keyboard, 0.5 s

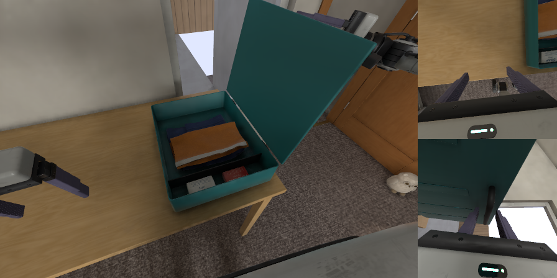R 244 152 558, -89 -12 44, 16 -99 6, 49. L -334 357 140, -6 99 16, 94 0 35, 112. Base. Head -14 49. Camera 1335, 0 75 66, 100 0 0

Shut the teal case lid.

R> w1 x40
